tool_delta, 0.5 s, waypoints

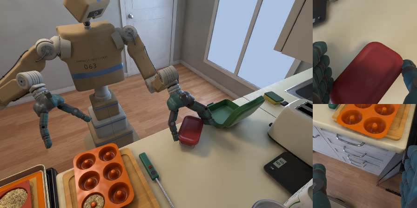R -389 575 531, 57 69 -45, -63 3 -77, 156, tips 0 -96 181, 43 93 184, 14 93 184, -14 93 184, -43 93 184. L 167 577 547, 42 68 -60, -90 26 -34, 142, tips 0 85 181, 43 -83 183, 14 -83 183, -14 -83 183, -43 -83 183. Camera 660, 1 63 78, 100 -1 0

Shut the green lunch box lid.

R500500500500500500500t500500500i500500500m500500500r500500500l500500500 L501500498500501500513t500507499i500495501m500495501r500495501l500495500
